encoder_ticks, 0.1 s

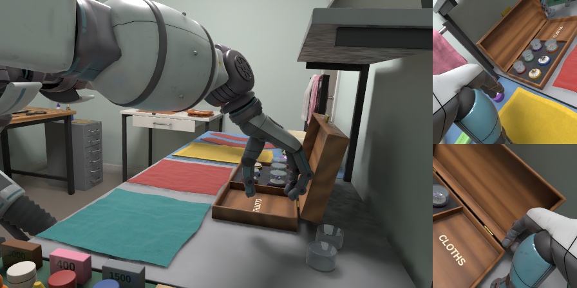R joints 139 61 -107 117 64 -58 55, 748 -237 873, 0 0 -100, 98 17 0, 66, tips 21 15 153, 30 101 154, 6 101 154. L joints 103 77 -52 112 95 -69 -6, 679 376 966, 0 0 -100, -77 64 0, 119, tips 22 14 152, 30 -130 154, 6 -130 154. Torso joints 290. Camera 648 -844 1096, -3 98 -22, 100 5 6
3630,2744,835,3375,2776,1388,2670,66,21,15,153,30,101,154,6,101,154,3216,2924,1456,3325,3128,1260,1975,119,22,14,152,30,-130,154,6,-130,154,290

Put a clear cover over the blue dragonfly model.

3627,2768,832,3354,2768,1380,2683,66,21,15,153,30,101,154,6,101,154,3216,2923,1455,3325,3127,1259,1976,119,22,14,152,30,-130,154,6,-130,154,291
